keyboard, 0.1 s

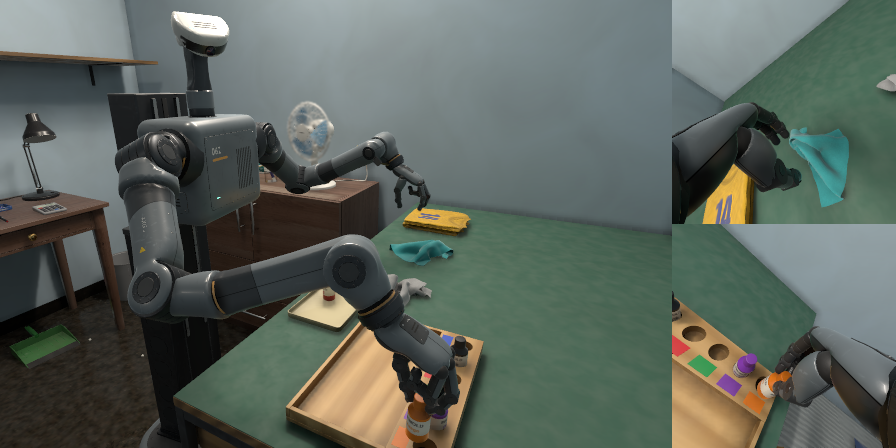R 123 420 454, 0 100 0, 91 0 -42, 12, tips 16 32 123, 24 58 124, 6 62 125, -14 43 56. L 246 366 1255, 0 100 0, -94 0 34, 50, tips 17 -13 123, 27 -80 125, 6 -80 124, -13 -40 66. Base. Camera 536, 0 33 95, 100 0 0

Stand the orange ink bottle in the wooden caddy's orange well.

R> d3 f1 s1 x12
